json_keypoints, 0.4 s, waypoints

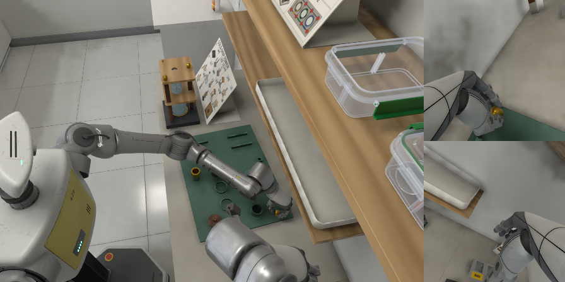R 658 -171 529, 0 0 -100, 100 0 0, 104, tips 9 -10 133, 25 112 135, 7 113 135, -11 113 131. L 795 183 57, 0 -1 -100, -91 41 -1, 13, tips 16 -34 134, 26 -63 136, 6 -65 135, -11 -45 61. Base. Camera 510 -342 1200, 1 62 -78, 100 -1 0
{"right": {"points": [658.2, -171.2, 648.6, 596.0, -171.2, 528.8, 719.7, -171.2, 528.4], "thumb": [8.8, -9.9, 133.1], "index": [24.9, 112.2, 134.9], "middle": [6.5, 112.7, 135.3], "ring": [-11.4, 113.1, 131.3]}, "left": {"points": [794.5, 184.0, 176.6, 779.7, 189.9, 56.5, 810.0, 176.1, 56.7], "thumb": [15.9, -34.5, 133.7], "index": [25.9, -62.9, 135.6], "middle": [6.2, -65.1, 135.0], "ring": [-10.7, -45.0, 61.2]}, "base": [0.0, 0.0, 0.000]}

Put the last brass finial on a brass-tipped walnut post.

{"right": {"points": [658.0, -171.2, 648.7, 595.8, -171.4, 528.8, 719.5, -171.3, 528.5]}, "left": {"points": [777.6, 207.1, 223.6, 768.7, 210.2, 103.5, 787.3, 202.1, 103.7], "thumb": [16.4, -47.4, 129.7], "index": [24.6, -56.8, 133.4], "middle": [6.1, -58.7, 132.4], "ring": [-10.7, -46.4, 60.0]}, "base": [-0.1, 0.2, 0.000]}
